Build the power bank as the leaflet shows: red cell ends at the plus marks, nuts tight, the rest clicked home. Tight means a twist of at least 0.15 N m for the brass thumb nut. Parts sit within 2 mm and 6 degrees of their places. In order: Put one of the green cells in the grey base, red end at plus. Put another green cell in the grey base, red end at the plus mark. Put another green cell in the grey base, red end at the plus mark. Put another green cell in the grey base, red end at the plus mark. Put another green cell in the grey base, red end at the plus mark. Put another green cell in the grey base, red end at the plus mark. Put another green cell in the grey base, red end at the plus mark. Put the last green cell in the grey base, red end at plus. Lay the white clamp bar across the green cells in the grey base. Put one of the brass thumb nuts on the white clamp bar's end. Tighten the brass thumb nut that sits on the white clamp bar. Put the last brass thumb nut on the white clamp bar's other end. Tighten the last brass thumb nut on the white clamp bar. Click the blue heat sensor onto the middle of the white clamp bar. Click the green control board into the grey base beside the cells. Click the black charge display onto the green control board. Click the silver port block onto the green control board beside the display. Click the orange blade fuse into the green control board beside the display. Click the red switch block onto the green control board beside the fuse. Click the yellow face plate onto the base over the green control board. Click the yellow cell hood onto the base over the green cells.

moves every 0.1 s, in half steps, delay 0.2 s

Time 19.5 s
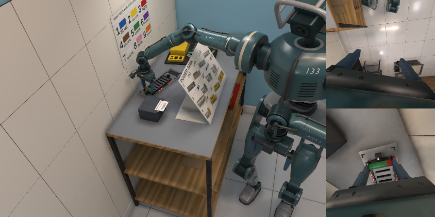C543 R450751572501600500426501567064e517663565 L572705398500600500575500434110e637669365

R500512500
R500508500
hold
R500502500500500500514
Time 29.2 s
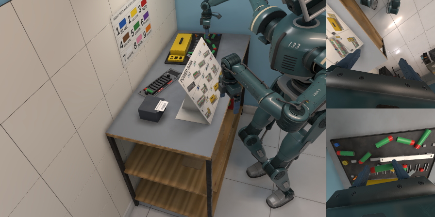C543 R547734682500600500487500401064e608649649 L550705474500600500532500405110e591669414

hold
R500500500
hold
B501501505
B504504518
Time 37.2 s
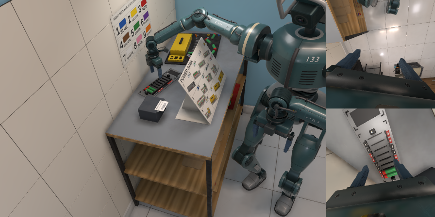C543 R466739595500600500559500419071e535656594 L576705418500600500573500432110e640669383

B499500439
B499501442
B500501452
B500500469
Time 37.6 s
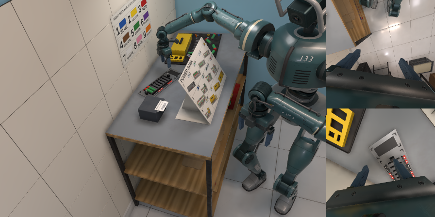C543 R484739623500600500544500410071e553656610 L563705429500600500560500420110e620669384

hold
hold
hold
hold
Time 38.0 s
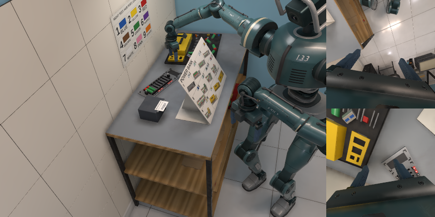C543 R490739631500600500539500408071e558656614 L559705434500600500556500417110e613669385

hold
R505500504500500500505
R526502516500502500500
R553506532
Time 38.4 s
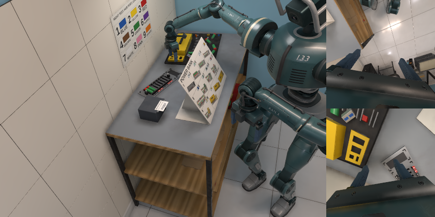C543 R491739631500600500539500408073e558656614 L559705433500600500556500417110e613669385

R584510553500504500497
R605512569500506500500
R617512576500508500500
R624514577500508500500
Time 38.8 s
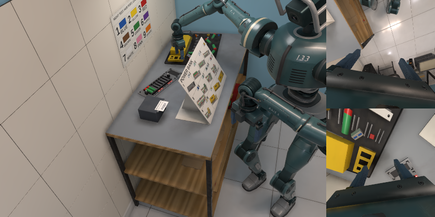C543 R507741641500600500537500407073e568650617 L559705433500600500556500417110e613669385

R624512577500510500500
R622512576500510500500
R624510577501512498500
R623506577501516498500
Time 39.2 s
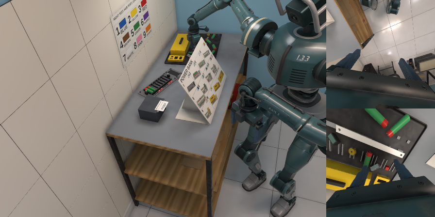C543 R533744657499600500530500405073e582646620 L559705433500600500556500417110e613669385

R612502569501520498500
R598500561500522500500e540514504
R574506546500520500500
R548512530501514498500
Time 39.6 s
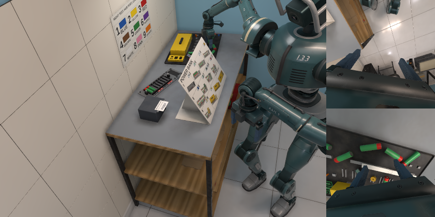C543 R557745672499600500517500401073e594649621 L559705433500600500556500417110e613669385

R522512514
hold
R500500500500500500500
hold
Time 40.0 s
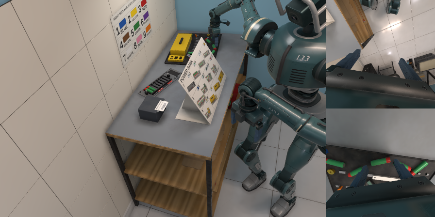C543 R563747676500600500510500401073e596652622 L559705433500600500556500417110e613669385

R500502500
R498510499
R498518499
R497524501e504522502
R499524502e505524502
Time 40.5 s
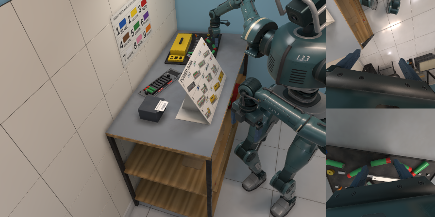C543 R563749676500600500510500401073e596654622 L559705433500600500556500417110e613669385

R502520501e505520502
R500514500
R500510500
R500508500
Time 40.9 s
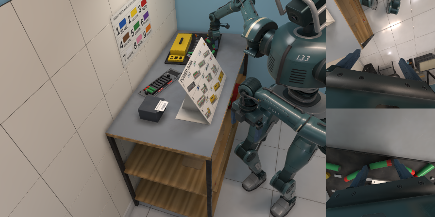C543 R563753676500600500510500401073e597658623 L559705433500600500556500417110e613669385

hold
R500502500
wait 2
R500500500500500500485
hold
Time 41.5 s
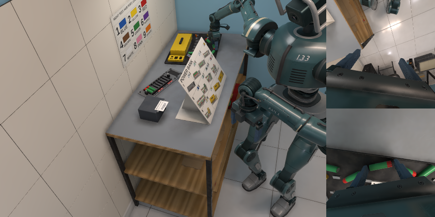C543 R563755676500600500510500401073e596659623 L559705433500600500556500417110e613669385

hold
hold
R500496500
R500476500
